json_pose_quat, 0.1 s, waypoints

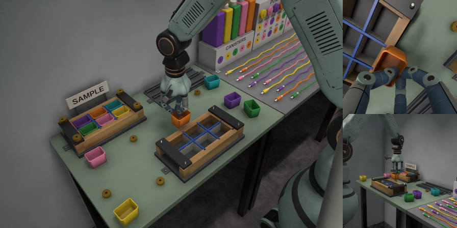R 435 99 892, 1 0 -100, 100 2 1, 0, tips 0 -9 147, 6 5 146, -5 5 146. Base. Camera -93 534 1496, 59 -46 -67, -65 -76 -5
{"arm": {"position": [0.435, 0.099, 0.892], "rotation": [0.002, 0.698, 0.716, 0.005], "gripper": 0.000, "thumb": [0.000, -0.009, 0.147], "index": [0.006, 0.005, 0.146], "middle": [-0.005, 0.005, 0.146]}, "base": [0.000, 0.000, 0.000]}

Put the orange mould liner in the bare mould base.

{"arm": {"position": [0.394, 0.083, 0.899], "rotation": [0.001, 0.703, 0.711, 0.002], "gripper": 0.003, "thumb": [0.000, 0.005, 0.139], "index": [-0.009, -0.005, 0.135], "middle": [0.011, -0.006, 0.135]}}
